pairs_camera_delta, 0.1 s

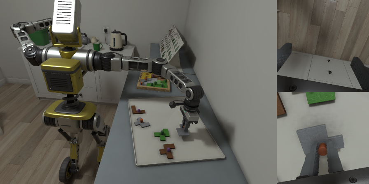R 235 178 828, -4 84 54, -12 -54 83, 15. L -612 -379 1375, -4 84 54, -99 -9 5, 110. Base. Camera 644, 4 -84 -54

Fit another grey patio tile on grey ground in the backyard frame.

R: position x=-3 y=-30 z=+6 rotation rx=+0.3 ry=-5.3 rz=-3.4 grip=-15 | L: position x=+0 y=+0 z=+0 | base forward=+0 left=+0 turn_left=+0.0
